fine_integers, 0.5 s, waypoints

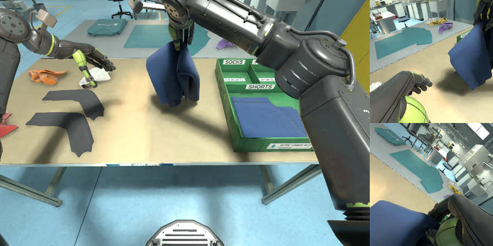R 651 29 1109, 20 0 -98, 98 0 20, 3, tips 13 43 122, 23 60 126, 4 62 126, -13 57 122, -27 56 110. L 568 283 1052, -12 -42 -90, -97 24 1, 89, tips 15 5 125, 21 -100 125, 4 -99 125, -13 -99 122, -28 -99 105. Base. Head 0 50. Camera 101 3 1354, 64 0 -77, 0 -100 0
65129,2868,110894,21113,21182,2169,335,1296,4310,12154,2290,6050,12580,431,6240,12626,-1307,5722,12235,-2737,5574,10951,56780,28297,105198,17057,-21621,3746,8946,1459,521,12451,2147,-9962,12538,382,-9889,12525,-1274,-9947,12169,-2805,-9882,10528,0,0,0,12,8719

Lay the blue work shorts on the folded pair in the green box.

65117,2805,110968,21123,21179,2164,0,1964,7143,10630,2005,3950,11683,480,4978,12079,-1264,5523,12137,-2731,5570,10952,70096,16813,109357,15307,-18588,6637,8929,1467,519,12454,2141,-9969,12542,385,-9937,12522,-1269,-9985,12166,-2831,-9957,10529,-6,15,-1,2,8721
